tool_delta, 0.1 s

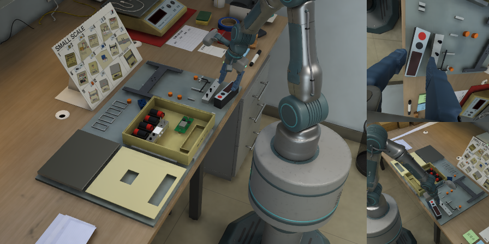R 172 1152 1570, -24 96 15, -80 -28 53, 48. Base. Camera 1259, 1 66 75, 100 -1 0

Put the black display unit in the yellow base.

R492494518500497505500 B500500500
